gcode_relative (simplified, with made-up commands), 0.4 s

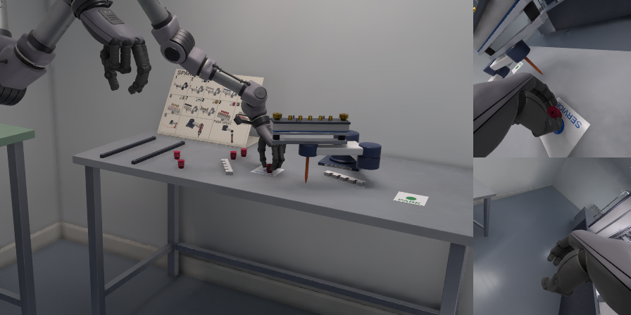R 480 -320 408, 1 0 -100, 100 -1 1, 32, tips 15 23 124, 23 71 125, 5 71 125, -11 40 66, -27 37 59. L 423 513 27, 0 0 -100, -94 33 0, 24, tips 15 -27 124, 22 -67 125, 5 -65 125, -11 -40 66, -27 -38 59. Base. Camera 1105 -1107 564, -43 86 -28, 89 45 3

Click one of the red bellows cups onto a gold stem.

T1 G91 G1 X0.0 Y0.0 Z0.0 A0.0 B0.0 C0.0 S32.5
T2 G91 G1 X0.0 Y0.0 Z0.0 A0.0 B0.0 C0.0 S20.8
T2 M100 (thumb) 0.1 1.8 0.1
T2 M100 (index) -0.5 6.0 0.1
T2 M100 (middle) 0.0 -0.7 -0.8
